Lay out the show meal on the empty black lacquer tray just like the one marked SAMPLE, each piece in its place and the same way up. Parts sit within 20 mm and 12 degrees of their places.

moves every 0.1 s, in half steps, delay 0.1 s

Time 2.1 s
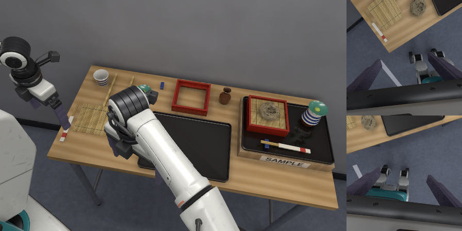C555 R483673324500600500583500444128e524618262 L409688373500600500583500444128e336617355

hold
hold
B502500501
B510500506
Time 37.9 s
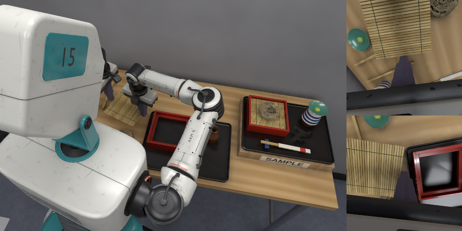C555 R479745418505600507588499452000e532660367 L441745439503600508452508413000e368697418

B502500484
B502500484
B502500483
B501500483
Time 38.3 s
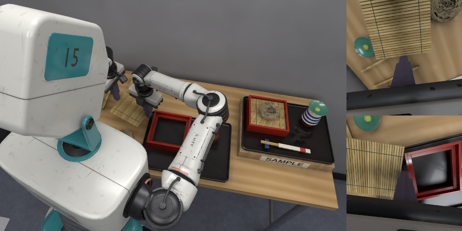C555 R484745417505600507585499447000e535660363 L448745439504600507448508415000e374697422

B501500483
B502500483
B502500483
B502500484
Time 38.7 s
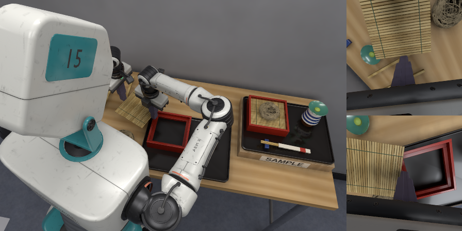C555 R490745415505600507582499443000e538660358 L455745439504600507443508418000e381697426

B502500485
B502500486
B501500487
B501500488
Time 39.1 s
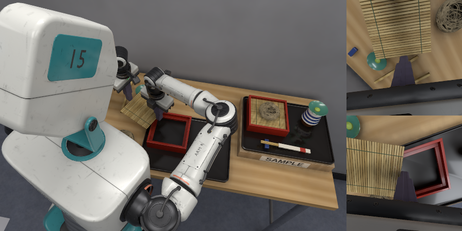C555 R495745413506600507579499439000e541660354 L461745439504600507440508421000e386697429

B501500489
B501500490
B501500491
B501500493
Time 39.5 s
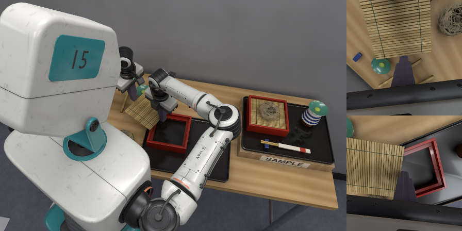C555 R499745412506600506578499437000e542660352 L465745439505600507437508422000e389697431

B501500495
B500500496
hold
B501500495
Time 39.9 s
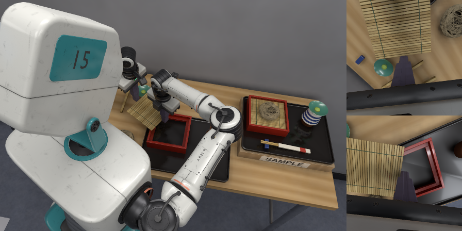C555 R500745411506600506576499435000e543660351 L467745439505600507436508424000e391697432

B502500482
B504499468
L507498495 B504499464
B503500472
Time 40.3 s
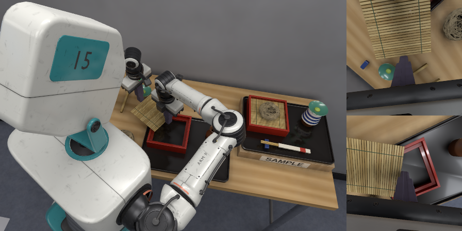C555 R506745409507600506573499432000e545660346 L474745438505600507432508427000e398697435

hold
L500500498
hold
hold
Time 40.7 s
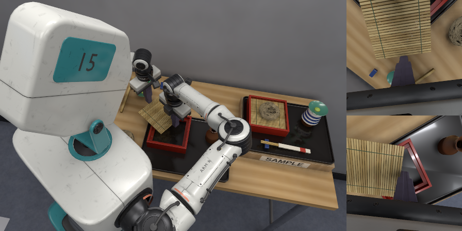C555 R511745406507600505569499428000e547660341 L481745437505600506428508431000e405697438

L504498497
hold
hold
R494500489503516504500 L518498499500516500500
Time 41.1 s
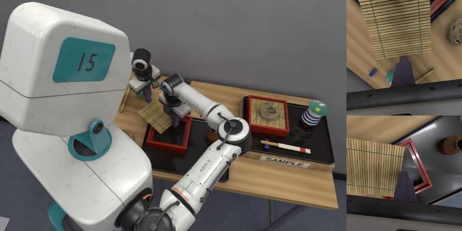C555 R511745406507600506569499428000e547660342 L481745437505600506429508431000e405697438

R490502477505532505500 L535496502502532502500
R489504471505540505500 L547496500503542504500
R487504470505546507500 L550496498503548504500
R485504472505548507500 L554496495503550504500
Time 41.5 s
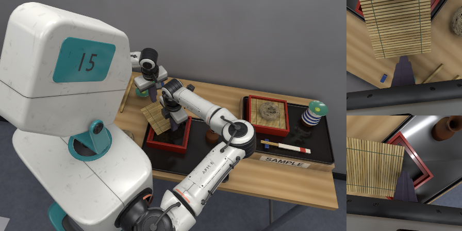C555 R509746400505600507546503411000e551659338 L490745438504600507411507454000e414695438

R484504476505548507500 L556496493503550504500
R484502480505548507500 L555496489503548504500
R483502483505548507500 L557496486503548504500
R484502487505548507500 L558498482503550506500
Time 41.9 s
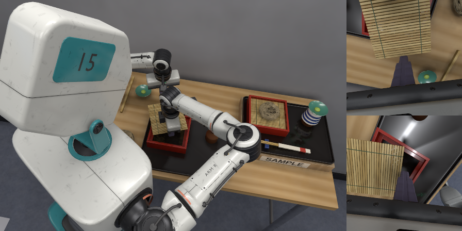C555 R506748394503600508510507401000e553659336 L501744437502600509401503489000e426693437

R486502488505546507500 L554502481503548506500
R489510494505534505500 L541512481500536502500
R492518499503522504500 L526520485498522500500
R496514503 L511516492498512500500
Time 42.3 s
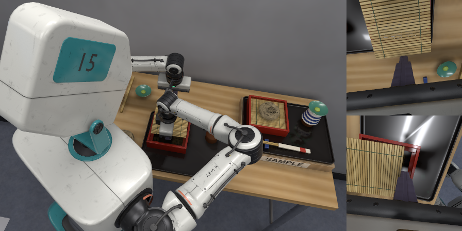C555 R503750392502600509485509402000e553660335 L510745434502599510401500515000e434691435

R501504504502504502500
hold
L501500494
R501500504 L501502496
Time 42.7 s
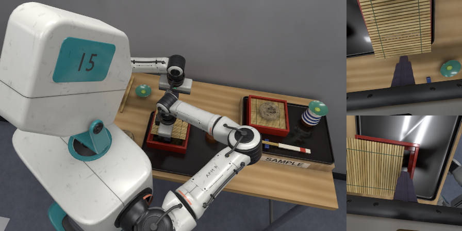C555 R503751392501600509482509402000e553661335 L511747434502599510402500518000e436692434

R503506504 L501508496500500500500
R503512506502498500500 L501514496
R503514506 L501516496
R503514506 L499516496
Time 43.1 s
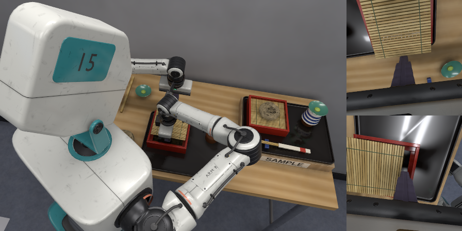C555 R503753392501600509483509402000e553663336 L511749434502599511402500517000e436693434

R503514504 L499516496
R501512504e498502502 L499516496
R501508504e495496505
Re500498500
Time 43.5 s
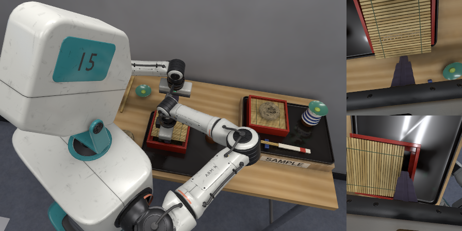C555 R503756392501600509483509402000e553663336 L511752434502599511402500518000e435694434

hold
hold
hold
R500494500 L500502500
R499486496 L501500504
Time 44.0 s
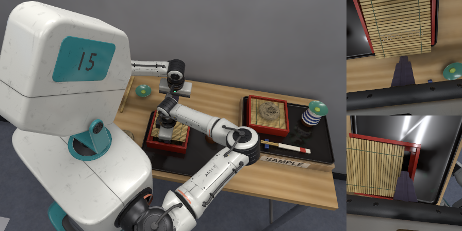C555 R503756392501600509483509402000e553663336 L511752434502599511402500518000e435694434

R499472496 L501500504
R500458498
R502444500 L500500500
R502440498
